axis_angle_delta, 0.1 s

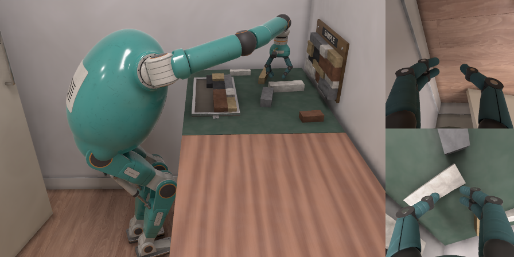R 675 -76 869, 0 1 -100, -67 74 0, 38, tips 0 -29 145, 12 27 147, -12 27 147. L -118 397 248, -3 7 -100, -48 -88 -5, 40, tips 0 29 146, 12 -28 147, -12 -28 147. Base. Camera -214 -1442 1484, 28 83 -49, 94 -34 -3

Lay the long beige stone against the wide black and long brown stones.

right position: 0.0 0.0 0.1; rotation: -0.65 -0.76 -0.10 0.1; gripper: 3.9; thumb: 0.0 0.0 0.1; index: 0.0 0.0 0.0; middle: 0.0 0.0 0.0
left position: 0.0 0.0 0.0; gripper: 4.0; thumb: 0.0 0.0 0.0; index: 0.0 0.0 0.0; middle: 0.0 0.0 0.0
base: 1.0 2.7 4.2
